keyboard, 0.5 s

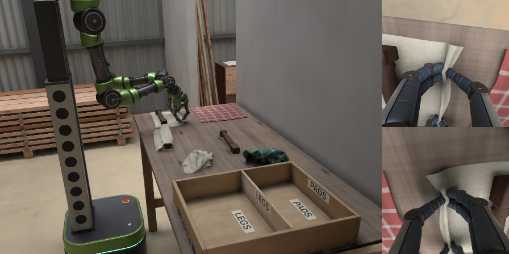R -83 668 1924, 0 100 1, -97 0 -26, 0, tips 0 -8 145, 12 10 146, -12 9 147. L -123 668 2085, 0 100 0, 97 0 26, 3, tips 0 9 145, 12 -11 146, -12 -10 146. Base. Camera 685, -2 35 94, 100 4 0

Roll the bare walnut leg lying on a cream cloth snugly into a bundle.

R> r1 x1 index 0 -6 1 L> r1 x3 thumb 0 -3 0 index 0 5 0 middle 0 6 0
